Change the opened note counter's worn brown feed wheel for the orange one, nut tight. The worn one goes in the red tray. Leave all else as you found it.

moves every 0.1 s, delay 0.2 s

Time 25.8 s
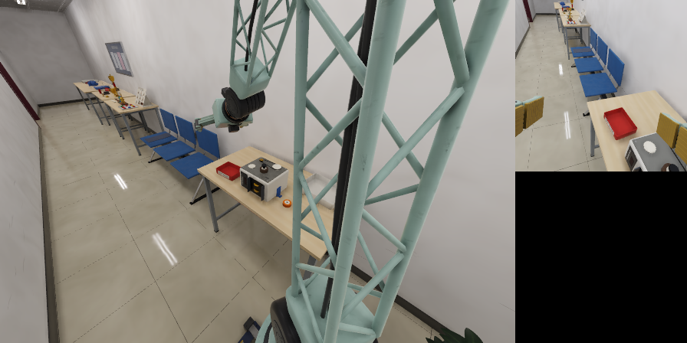C535 R460574446462551577591507541176e518448301

hold
R503503503498502502500
R509507507495506504500
R514513511491511508500
R518517513487516511500
R520520515484520513500
R520520515483523515460
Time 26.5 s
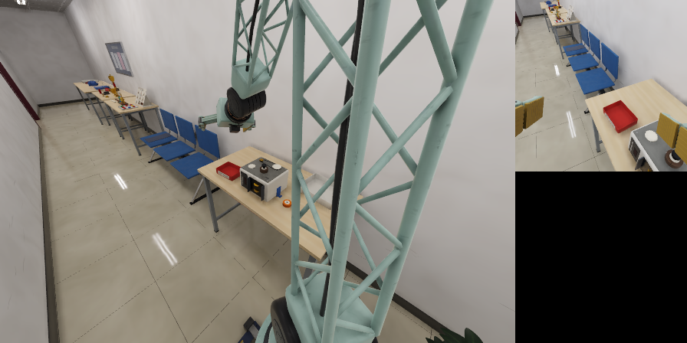C535 R464578449466556576594519528176e517448304

R520520514483525516460
R520518514484526516460
R517514512486523513460
R514511509489518510460
R514508508491516509466
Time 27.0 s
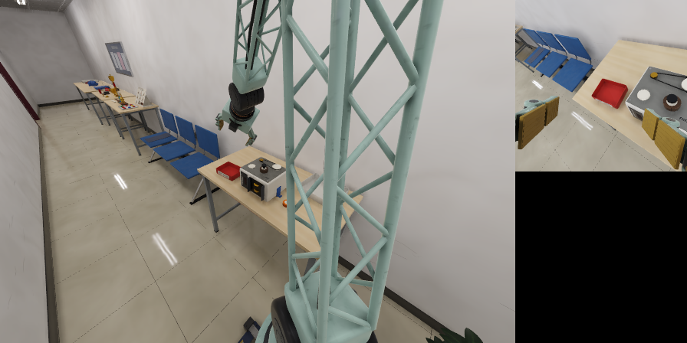C535 R474590457479570568584549476131e515451314

R514509508492517509500
R515513510490521511500
R516514512488526512500
R517515512487529513500
R516515512487530513500
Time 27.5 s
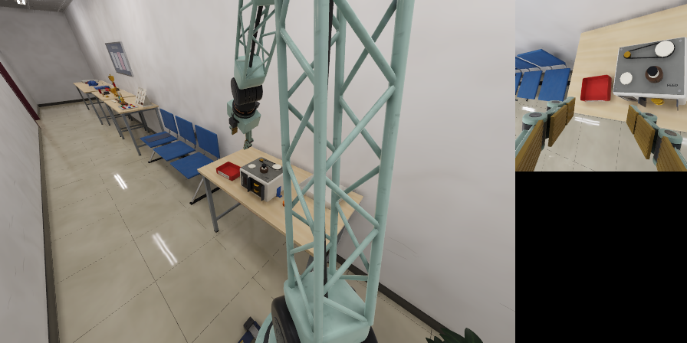C535 R481596461487579560556556439090e514453322

R516515511488530512500
R515516511489530511500
R514516511489530511500
R514516511490531510500
R515516511490531509500
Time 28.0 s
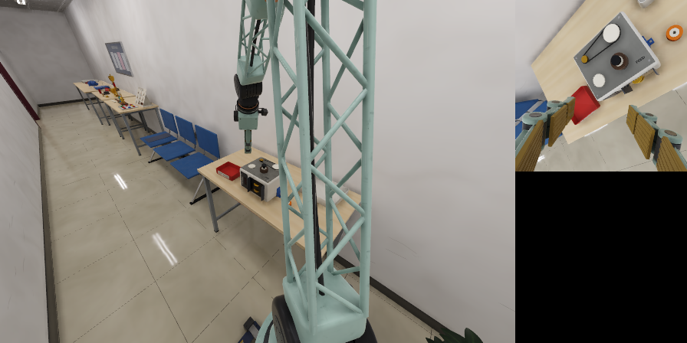C535 R489605467496589545498545411090e513458336

R514516511490531508500
R515517512490532508500
R515518512490532507500
R517518511491532506500
R517519512491532506500
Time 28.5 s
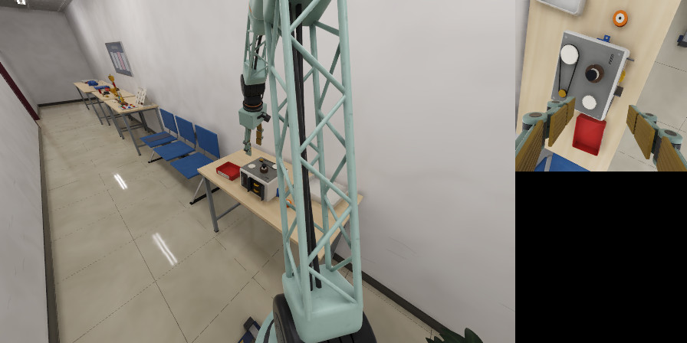C535 R498615474501597524434519428090e513468356

R517521513491532505500
R518522514491531504500
R517521513492527503500
R516518512493522502500
R512515509495515501500
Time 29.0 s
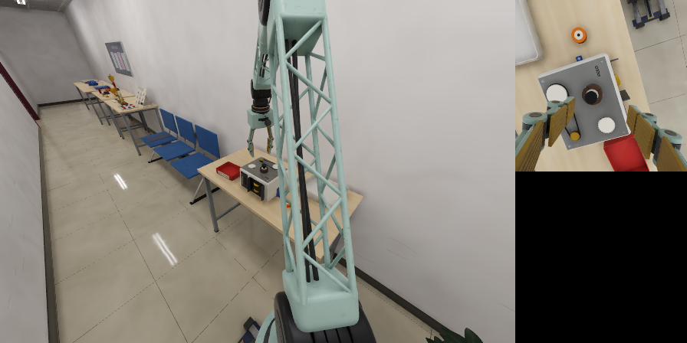C535 R507625480501600507404503472090e516478371

R508511506497510500500
R504505503
hold
R499500499
hold
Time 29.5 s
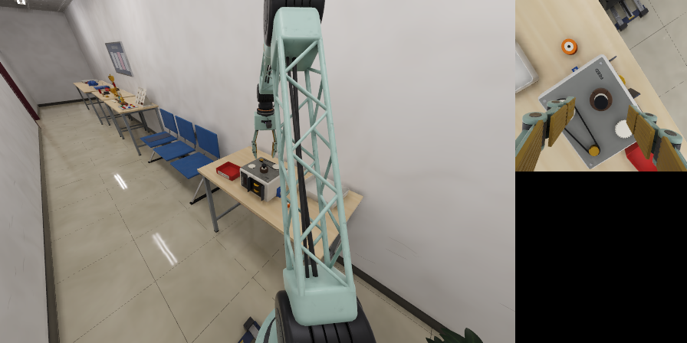C535 R512631484500600499400500493090e519486382

hold
R500502500500500500460
R500511501500500500460
R501522502500500500460
R501529502500500500460
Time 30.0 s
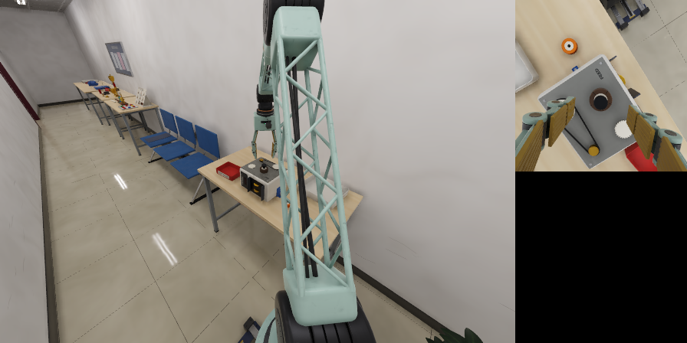C535 R512631484500600500400500493090e519486382

R500530501500500500470
R500526500
R500519500501500500500
R500510500
hold
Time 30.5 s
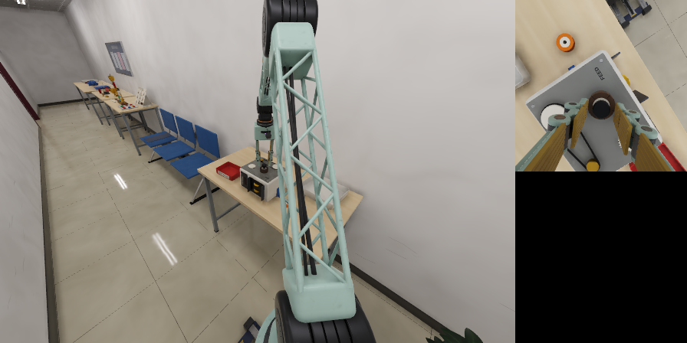C535 R512646484500600499400500493046e518492389

hold
R500499499500500500471
hold
R500500500
hold
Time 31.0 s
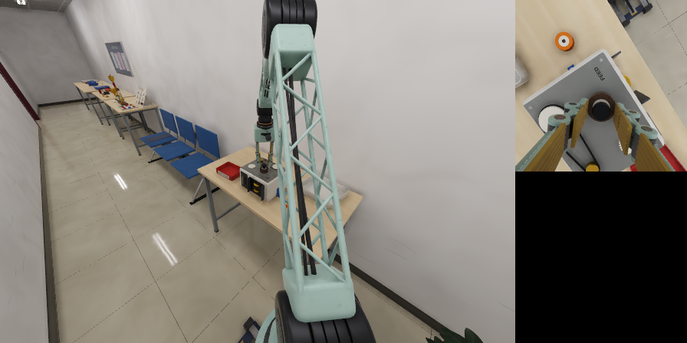C535 R512648484500600500400500493044e518493389

hold
hold
hold
hold
R500500500500483500500
R500500500500466500500
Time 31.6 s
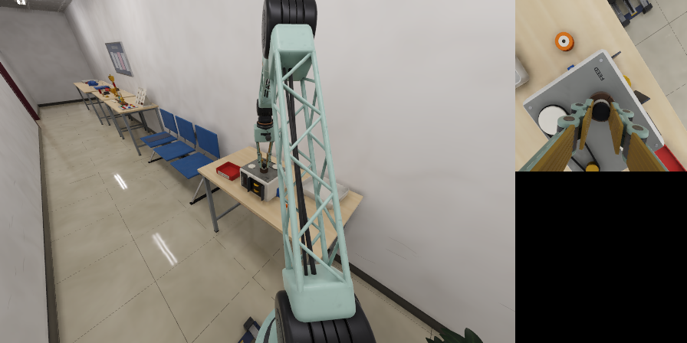C535 R512648484500600500400500493028e518493389

R500500500500460500500
R500500500500459500500
R500500500500460500500
R500500500500461500500
R500500500500460500500
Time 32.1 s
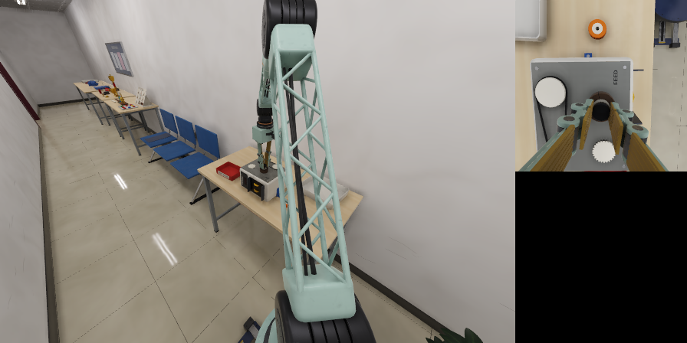C535 R512647484500600500430500429028e518493389

R500500500500460500500
R500499500500460500500
R500499500500461500500
R500499500500461500500
R500499501500460500500
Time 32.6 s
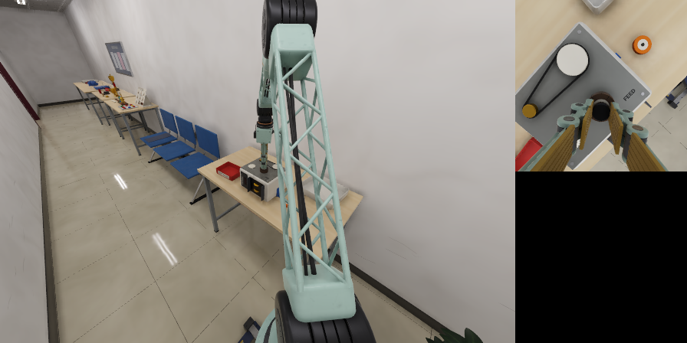C535 R512647484500600500492500400028e518493389

R500499501500460500500
R500499501500461500500
R500499501500461500500
R500499501500460500500
R500499501500463500500
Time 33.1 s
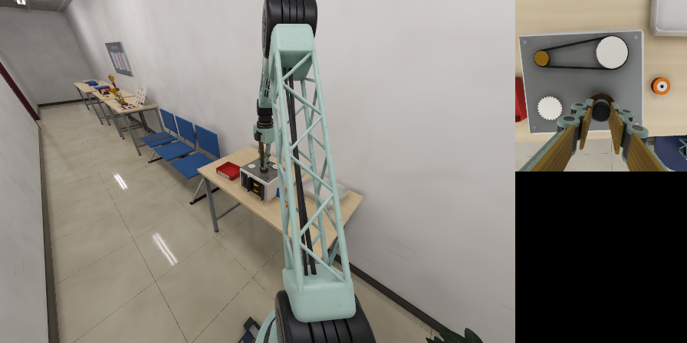C535 R512647484500600500563500423028e518493389

R500499501500471500500
R500499501500480500500
R500499501500490500500
hold
hold
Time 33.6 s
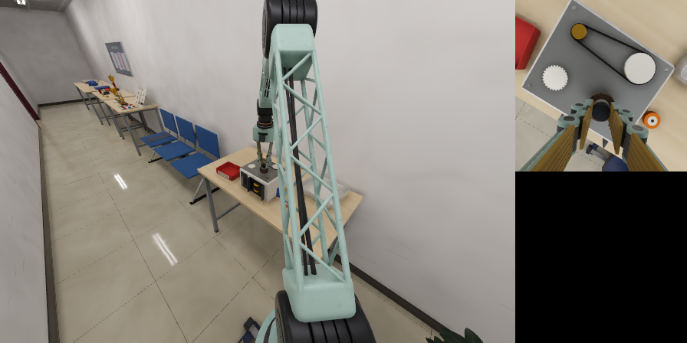C535 R512647484500600500595500468028e519493389

R500499501500500500512
hold
hold
hold
hold
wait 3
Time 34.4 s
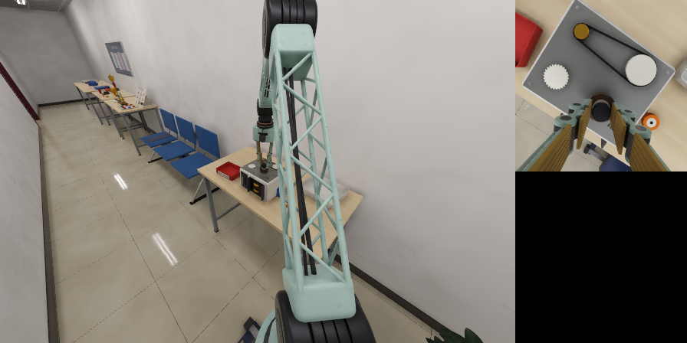C535 R512647484500600500595500469040e519493389

R500501499500506500500
R500501499500521500500
R500500500500534500500
R500500500500539500500
R500500500500539500500
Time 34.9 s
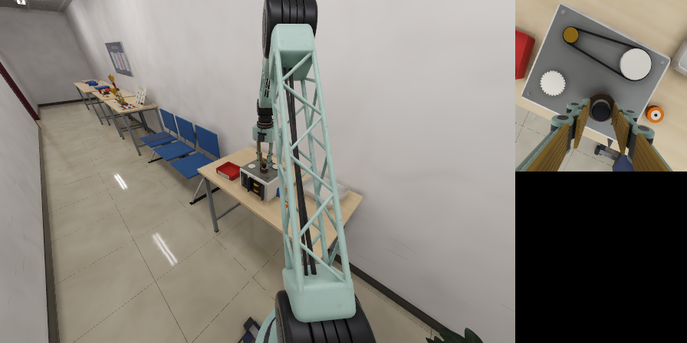C535 R512647484500600500586500449040e519493389

R500500500500539500500
R500500500500539500500
R500500500500539500500
R500500500500539500500
R500500500500539500500
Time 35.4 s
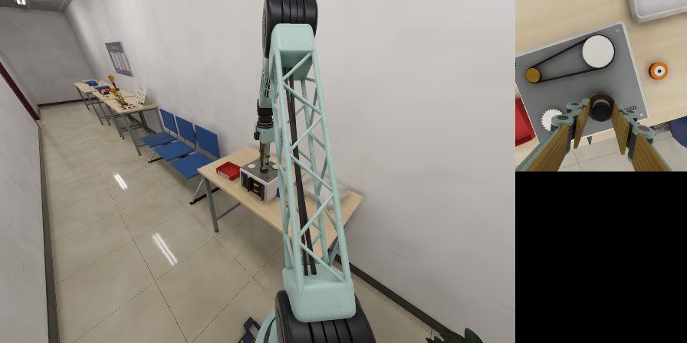C535 R512647484500600500527500404040e519493389

R500500500500539500500
R500500500500539500500
R500500500500539500500
R500500500500539500500
R500500500500539500500
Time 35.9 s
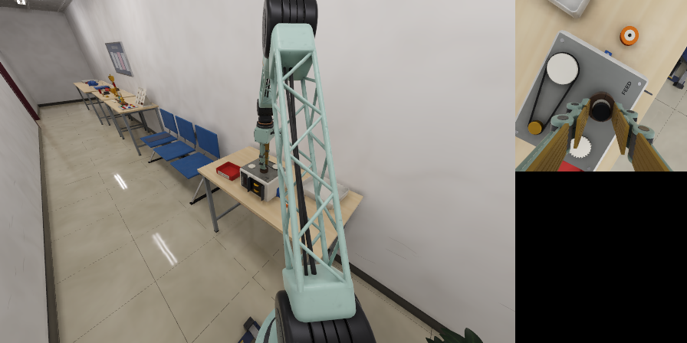C535 R512647484500600500453500412040e519493389

R500500500500539500500
R500500500500539500500
R500500500500538500500
R500500500500538500500
R500500500500539500500
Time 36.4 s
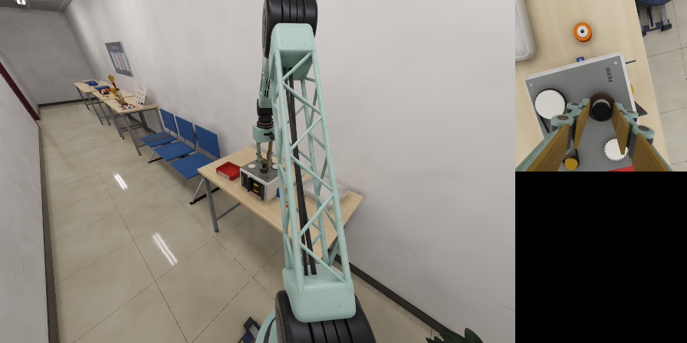C535 R512647484500600500405500468040e518492389

R500500500500539500500
R500500500500539500500
R500500500500539500500
R500500500500539500500
R500500500500539501500
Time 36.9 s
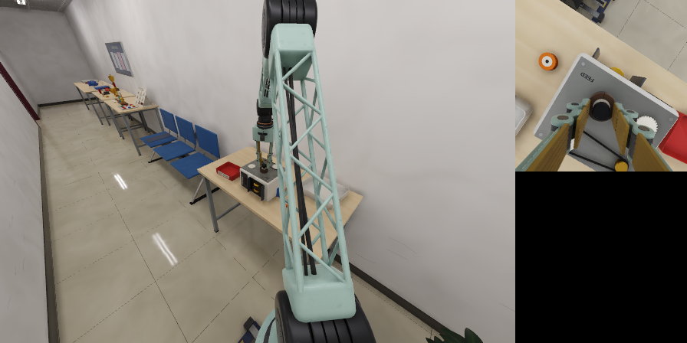C535 R512647484501600500409500542040e518493389

R500500500500539501500
R500500500500539500500
R499500500500539500500
R500500500500538500500
R500500500500538500500
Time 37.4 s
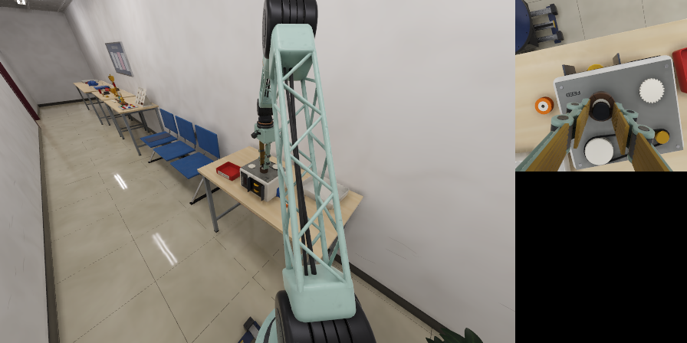C535 R512647484500600500463500593040e519493389

R500500500500539500500
R500500500500539500500
R500500500500539500500
R500500500500539500500
R500500500500539500500
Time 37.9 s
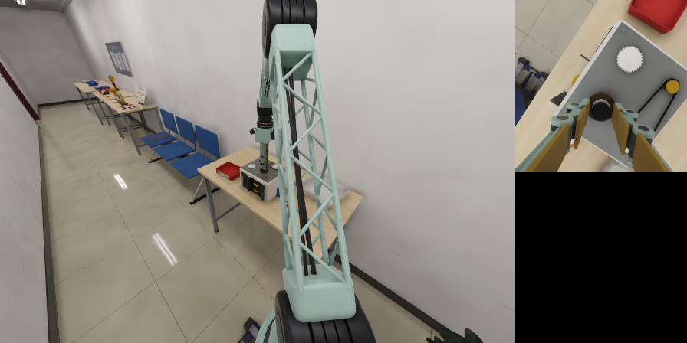C535 R512647484500600500537500593040e519493389

R500500500500539500500
R500500500500538500500
R500500500500532500500
R500500500500524500481
R500500500500513500500
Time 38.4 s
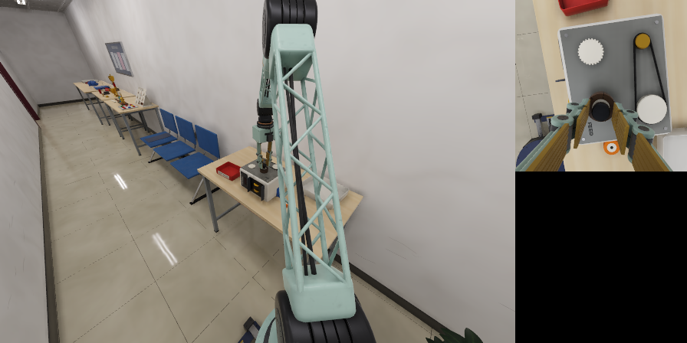C535 R512647484500600500590500544040e519493389

R500500500500505500500
hold
hold
R500500500500483500500
R500500500500466500490
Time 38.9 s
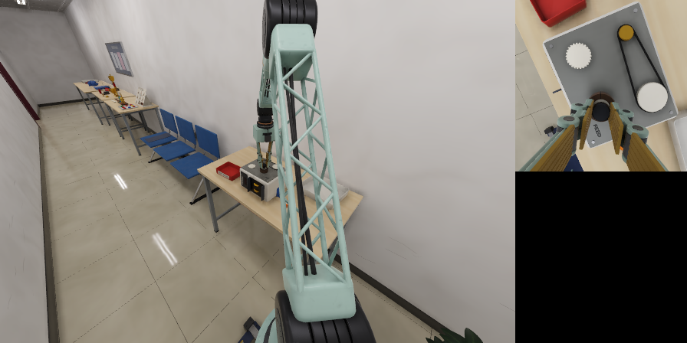C535 R512647484500600500596500527028e519493389

R500500500500461500500
R500500500500461500500
R500500500500461500500
R500499500500461500500
R500499500500461500500
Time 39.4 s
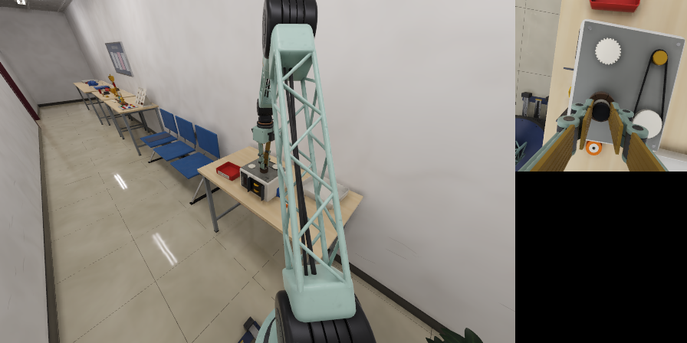C535 R512647484500600500562500579028e519493389

R500499500501461500500
R500499500501462500500
R500499501500461500500
R500499501500461500500
R500499501501461500500
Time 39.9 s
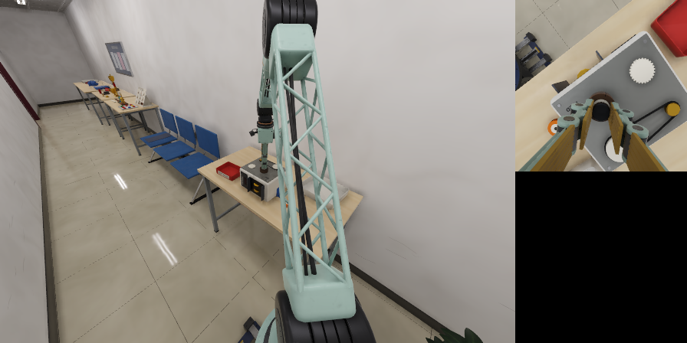C535 R512647484500600500491500600028e519493389

R500499500501461500500
R500499501500461500500
R500499501500461500500
R500499501501462500500
R500499500501462500500
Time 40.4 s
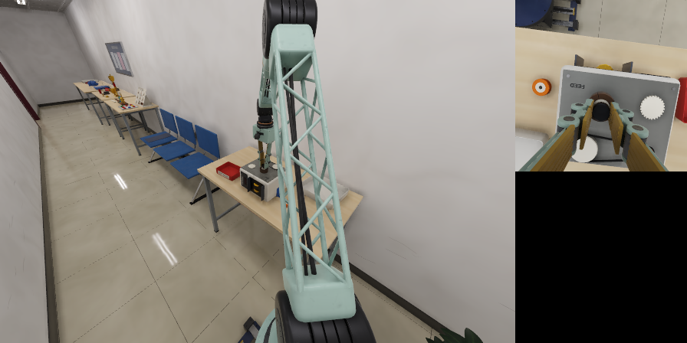C535 R512647484500600499425500566028e519493390

R500499501501461500500
R500499501500461500500
R500499501500461500500
R500499501501461500500
R500499501501462500500
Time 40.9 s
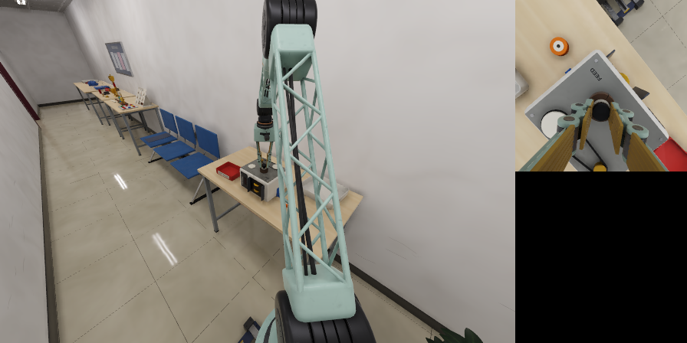C535 R512647484500600499400500496028e518493389

R500499501500461500500
R500499501500461500500
R500499501500461500500
R500499501500461500500
R500499500500461500500
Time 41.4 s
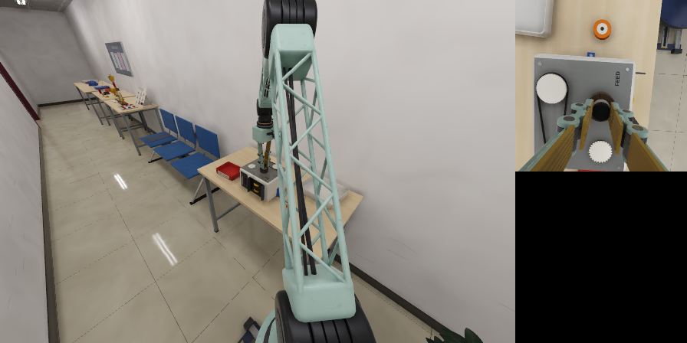C535 R512647484500600500430500429028e518493389

R500499501500461500500
R500499500500461500500
R500499501500462500500
R500499500500462500500
R500499500500461500500
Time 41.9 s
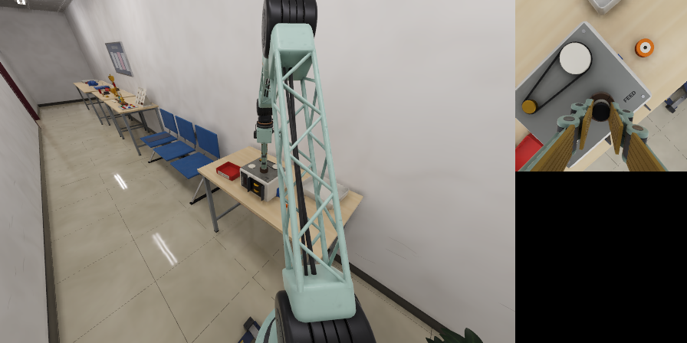C535 R512647484500600500505500400028e518493389

R500499500500461500500
R500499501500461500500
R500499500500461500500
R500499500500461500500
R500499500500461500500
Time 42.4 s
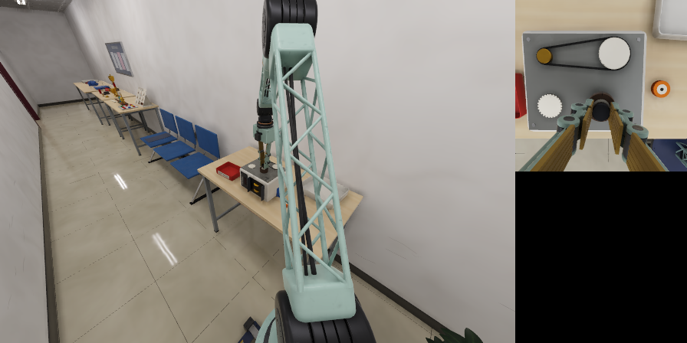C535 R512647484500600500567500426028e518492389

R500499500500464500500
R500499500500472500500
R500499500500481500512
R500499500500490500500
hold
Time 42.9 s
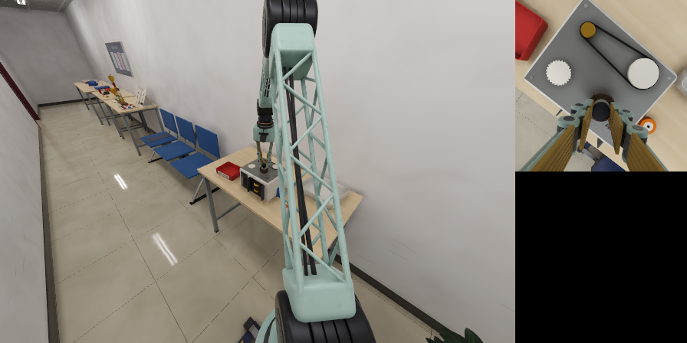C535 R512647484500600500599500483028e519492389

hold
R500500500500500500500
hold
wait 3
R500500500500517500500
R500500500500534500500
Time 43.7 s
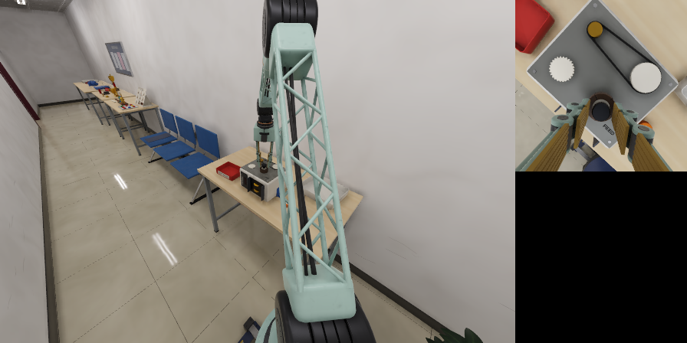C535 R512647484500600500599500486040e519492389

R500500500500539500500
R500500500500539500500
R500500500500539500500
R500500500500539500500
R500500500500539500500
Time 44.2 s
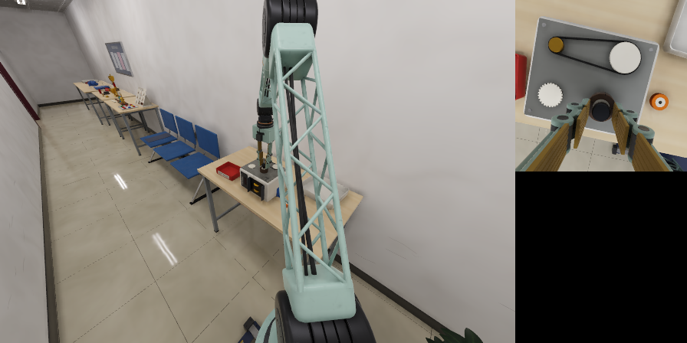C535 R512647484500600500572500430040e519492389

R500500500500538500500
R500500500500538500500
R500500500500539500500
R500500500500539500500
R500500500500539500500
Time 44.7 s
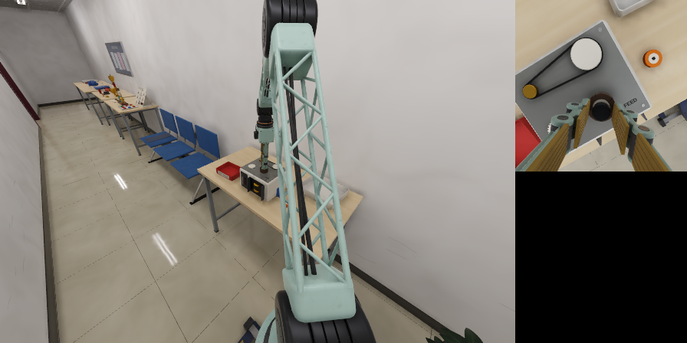C535 R512647484500600500505500400040e518492389

R500500500500539500500
R500500500500538500500
R500500500500538500500
R500500500500539500500
R500500500500539500500
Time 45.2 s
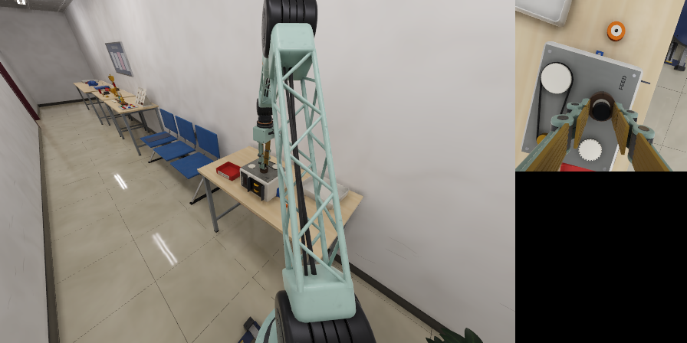C535 R512647484500600500429500429040e518492389

R500500500500538500500
R500500500500538500500
R500500500500539500500
R500500500500539500500
R500500500501539500500
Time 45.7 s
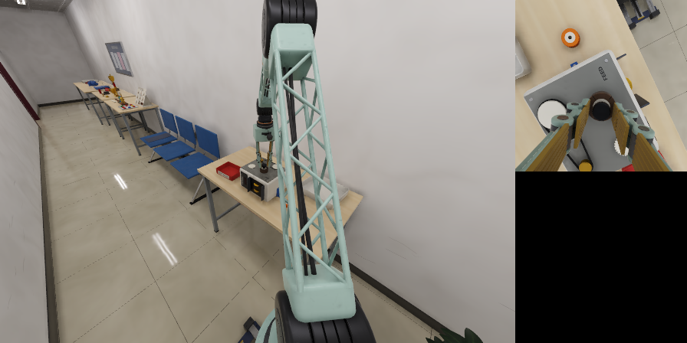C535 R512647484501600500401501490040e518493389

R500500500501538500500
R500500500500538501500
R500500500500539501500
R500500500500539500500
R499500500500539500500
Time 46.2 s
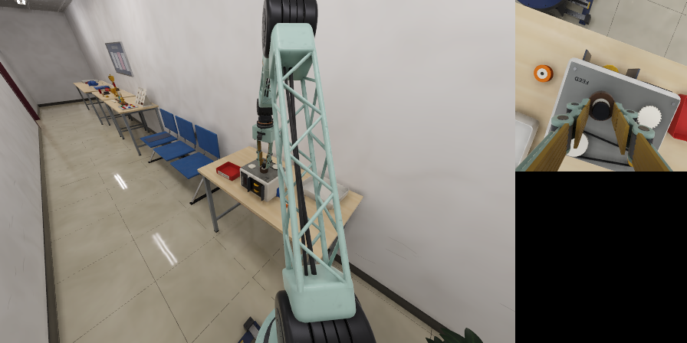C535 R512647484500600500420500561040e518492389

R500501500500539500500
R500500500500538500500
R500499500500538500500
R500500500500539500500
R500500500500539500500
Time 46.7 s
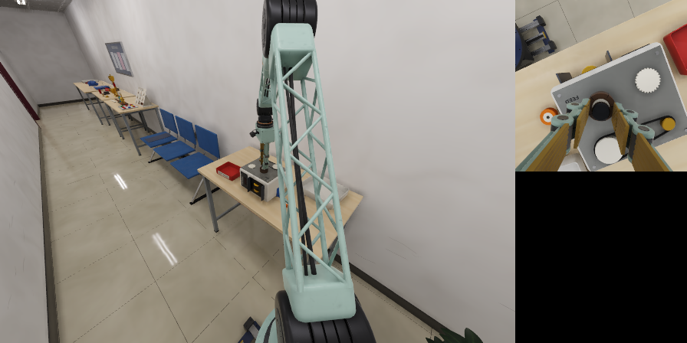C535 R512647484500600500491500600040e518492389

R500500500500539500500
R500500500500539500500
R500500500500538500500
R500500500501538500500
R500500500501539500500
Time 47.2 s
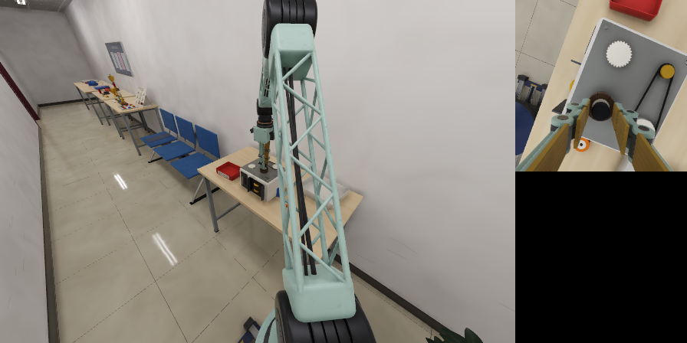C535 R512647484500600500556500583040e518493389

R500500500500536500500
R500500500500528500500
R500500500500520500481
R500500500500510500500
R500500500500503500500
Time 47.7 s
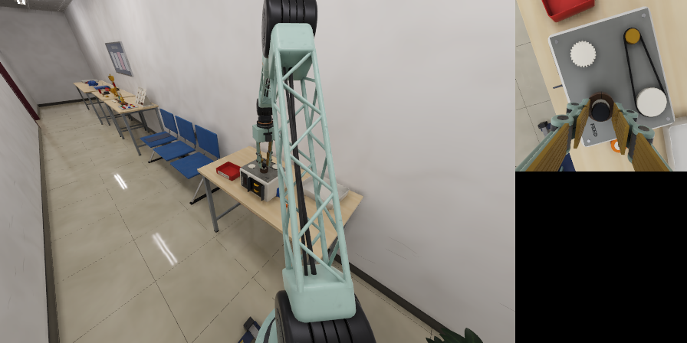C535 R512647484500600500595499533040e518492389

hold
hold
hold
hold
hold
R500499500500483500490
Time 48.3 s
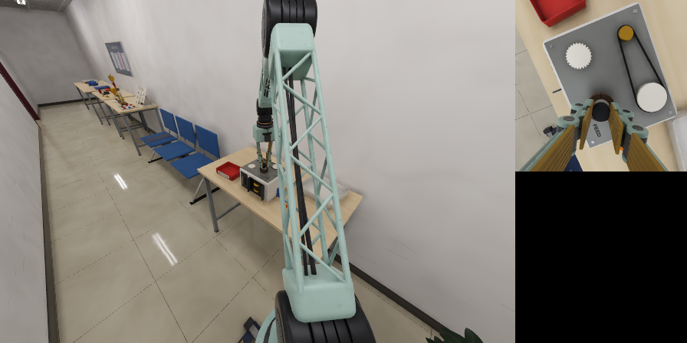C535 R512647484500600500596499527028e518492389

R500499500500466500500
R500499500500461500500
R500499500500461500500
R501499500500461500500
R501499500500461500500
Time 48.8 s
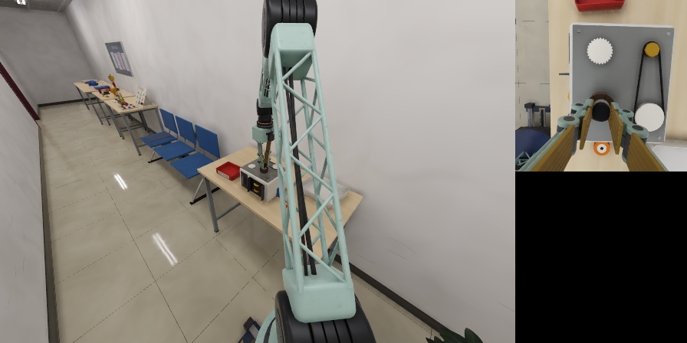C535 R512647484500600500573500569028e518492389

R500499500500461500500
R500499500500461500500
R500499500500461500500
R501499501500462499500
R501499501500462499500
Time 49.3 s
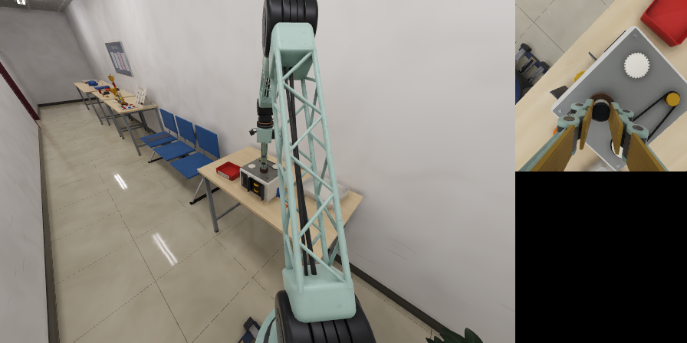C535 R512647484500600501505499600028e519492389

R501499501500461500500
R500499501500461500500
R500499501500461499500
R500499501500461499500
R501499501500461499500
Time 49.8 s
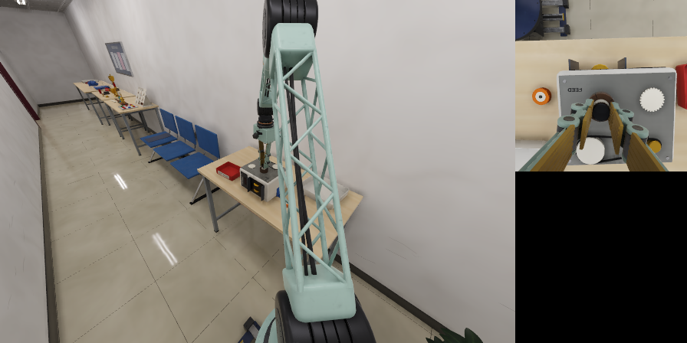C535 R512647484500600500436500577028e519492389

R501499501500461499500
R500499501500461499500
R500499501501461499500
R500499501501461500500
R500499501500461500500
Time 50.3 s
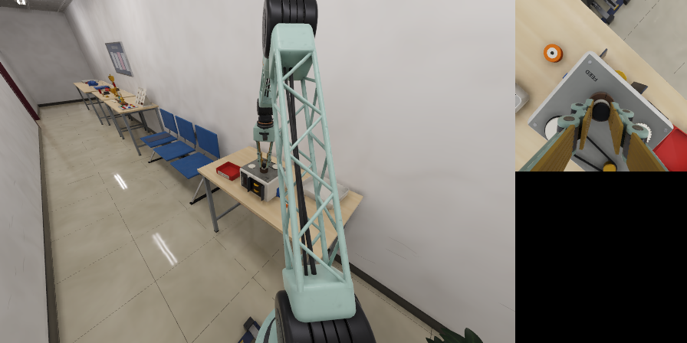C535 R512647484500600500401500511028e519493389

R500499501500461499500
R500499501501461499500
R500499501501462500500
R500499501500461500500
R500499501500461500500
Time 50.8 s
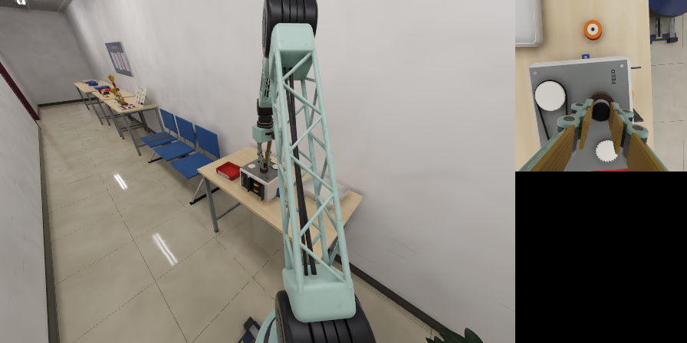C535 R512647484500600500420500440028e519492389

R500499501501461500500
R500499501501461500500
R500499501500461500500
R500499501500461500500
R500499500501461500500
